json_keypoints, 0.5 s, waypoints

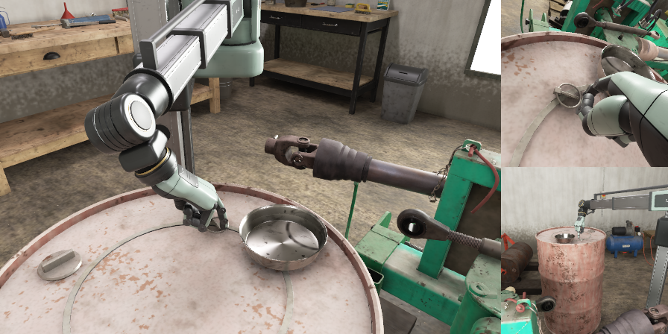R -52 -769 892, -15 0 -99, 98 13 -15, 0, tips 33 78 94, 29 110 121, 5 40 64, -10 38 59. Camera 12 -1285 1313, 7 87 -50, 100 -7 1
{"arm": {"points": [-34.2, -768.9, 1010.7, -61.6, -769.8, 893.4, -42.0, -767.2, 890.5], "thumb": [33.0, 78.1, 94.3], "index": [28.9, 110.1, 121.3], "middle": [5.2, 40.2, 63.8], "ring": [-10.1, 37.8, 58.6]}}

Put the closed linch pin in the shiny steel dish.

{"arm": {"points": [-15.6, -744.6, 1046.6, -34.6, -748.1, 927.8, -15.4, -742.8, 926.2], "thumb": [32.6, 78.6, 94.7], "index": [28.9, 109.9, 121.3], "middle": [5.2, 39.3, 64.1], "ring": [-10.2, 37.8, 59.0]}}
